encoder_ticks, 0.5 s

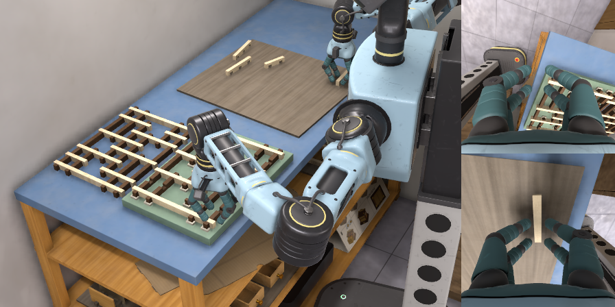R joints 67 119 -87 125 -91 70 19, 260 -485 832, 1 -1 -100, -98 21 -1, 19, tips 18 -18 131, 19 18 131, -19 18 131, -19 -18 131. L joints 72 91 -61 131 -83 97 45, 342 330 945, 1 -1 -100, 100 6 1, 20, tips 19 18 131, 19 -18 131, -19 -18 131, -19 18 131. Torso joints 625. Base. Camera -127 1309 1911, 32 -73 -60, -93 -36 -6
2814,3404,1060,3476,1010,2841,2266,19,18,-18,131,19,18,131,-19,18,131,-19,-18,131,2871,3078,1349,3544,1107,3155,2556,20,19,18,131,19,-18,131,-19,-18,131,-19,18,131,625,0,0,2048

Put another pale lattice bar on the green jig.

2808,3397,1049,3469,1005,2828,2266,14,18,-13,131,19,13,131,-19,12,131,-19,-12,131,2871,3078,1349,3544,1107,3155,2556,20,19,17,131,19,-18,131,-19,-18,131,-19,18,130,625,0,0,2048
